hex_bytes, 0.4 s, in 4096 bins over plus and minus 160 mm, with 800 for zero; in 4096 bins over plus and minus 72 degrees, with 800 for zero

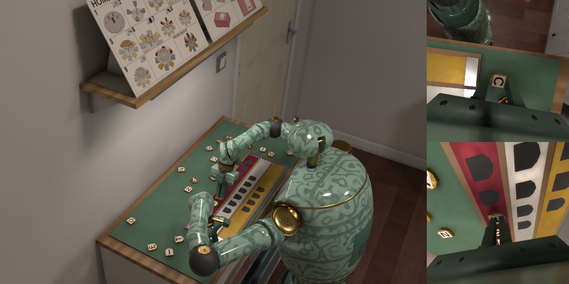R 71 1368 1430, -14 96 -24, 87 0 -49, 8. L 39 1382 1150, 22 96 -17, -58 -1 -82, 34. Base. Camera 1407, 2 61 80, 100 -3 0

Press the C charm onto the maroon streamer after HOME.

83982C6DF81581185A9148207846B97EC801845FFF800800800
